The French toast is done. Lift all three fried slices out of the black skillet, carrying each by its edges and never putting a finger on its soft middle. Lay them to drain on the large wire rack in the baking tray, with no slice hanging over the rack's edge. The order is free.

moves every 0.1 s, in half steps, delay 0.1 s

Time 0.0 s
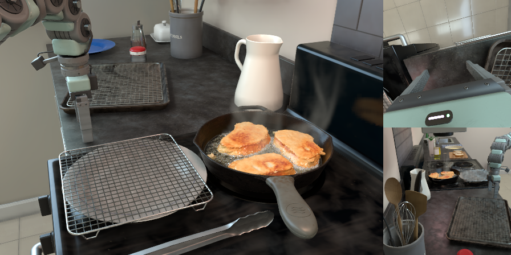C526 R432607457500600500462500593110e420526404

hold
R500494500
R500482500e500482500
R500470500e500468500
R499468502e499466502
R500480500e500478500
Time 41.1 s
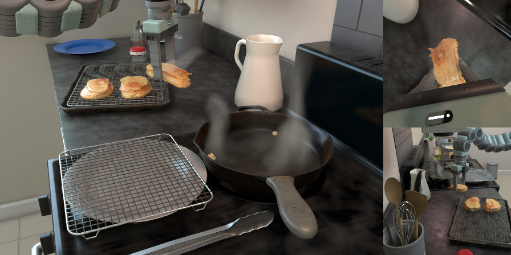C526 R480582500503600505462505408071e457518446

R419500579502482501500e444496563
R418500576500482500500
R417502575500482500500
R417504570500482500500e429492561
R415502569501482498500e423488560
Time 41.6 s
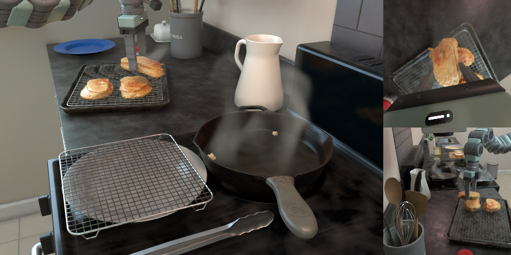C526 R458583520502600505478505403071e442518464

R413500573501482498500e416484560
R416506572501482498500e412484563
R415514569502482501500e419488562
R421528563502484501500
R436542553501486498500
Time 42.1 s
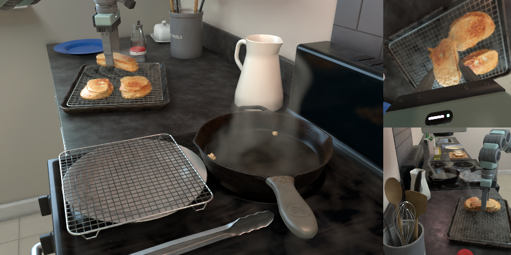C526 R436585538500600506494506400071e421514481

R458552534
R485554515502496501500
R501546503e497516501
R503530502502500501525
R502516501
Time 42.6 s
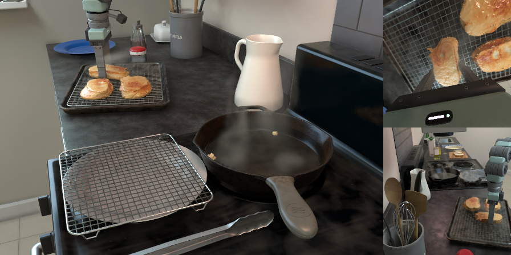C526 R428598545500600506500506400071e412517488

hold
hold
hold
hold
hold
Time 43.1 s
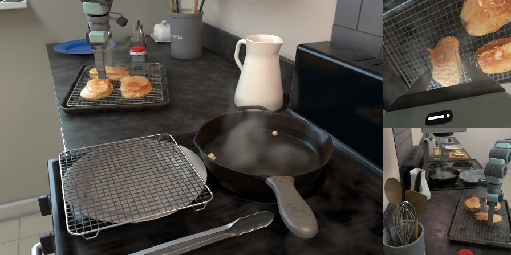C526 R428599545500600506500506400096e412518488

hold
R500484500
R500468500
R499448497
R499436493500500500500
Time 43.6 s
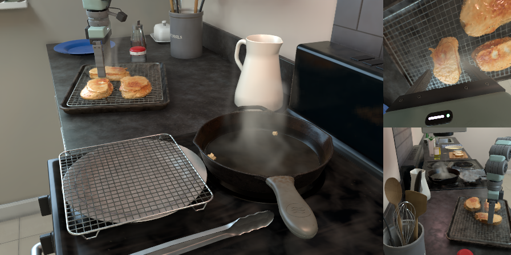C526 R428594545500600506500506400096e412517488

R496434482503502499500e518488469
R495444468505502498500e528498454
R493462464504500497500
R496476475
R496488486500500500500
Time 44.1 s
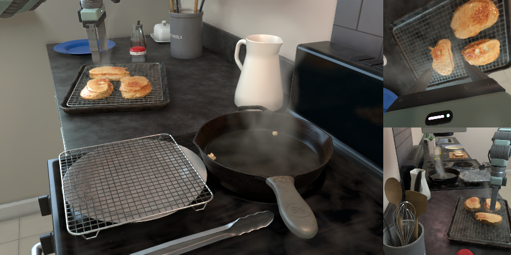C526 R427580539502599510499510401096e418515479

hold
hold
hold
hold
hold
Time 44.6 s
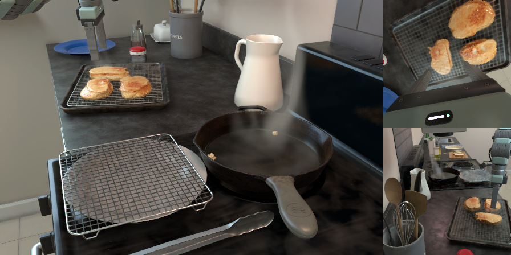C526 R427579537502599510499510400096e419515477

hold
hold
hold
hold
hold
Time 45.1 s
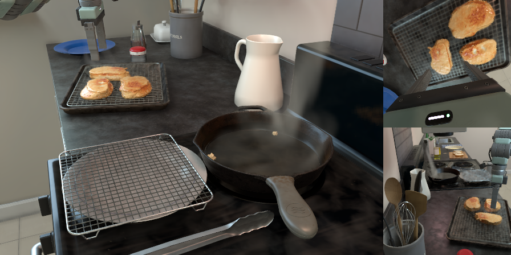C526 R427579537502599510499510400096e419515477

hold
hold
hold
hold
hold
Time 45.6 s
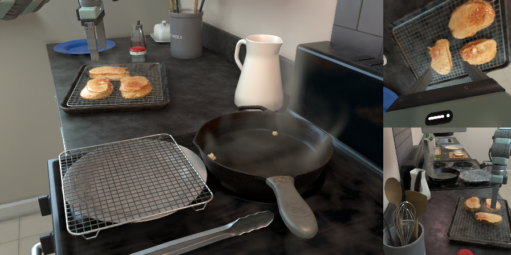C526 R427579537502599510499510400096e419515477

hold
hold
hold
hold
hold
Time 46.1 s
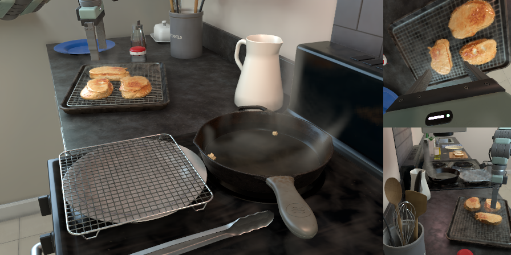C526 R427579537502599510499510400096e419515477

done
